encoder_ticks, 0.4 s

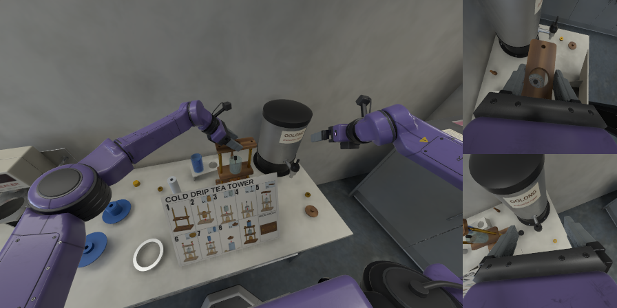R joints 65 108 130 126 60 73 19, 474 -466 378, 68 -15 -72, -22 -98 -1, 94. L joints 99 1 81 52 117 66 -68, 595 -159 322, 1 -70 -72, -100 -1 0, 56. Torso joints 772. Base. Camera 130 -21 732, 69 -18 -70, -25 -97 0
2786,3282,3525,3481,2725,2877,2261,94,3180,2065,2971,2644,3376,2803,1278,56,772,0,0,2048

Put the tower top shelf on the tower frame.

2786,3283,3525,3481,2726,2876,2261,94,3168,2065,2969,2647,3374,2790,1278,46,772,0,0,2048
